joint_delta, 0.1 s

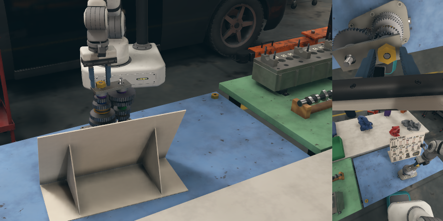R joints 10 12 123 0 45 160, 463 -72 231, 0 0 -100, 16 -99 0, 42. Torso joints 493. Base. Camera 1887 -135 902, -86 18 -48, 19 98 2

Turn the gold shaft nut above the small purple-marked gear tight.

R499500500500500441500
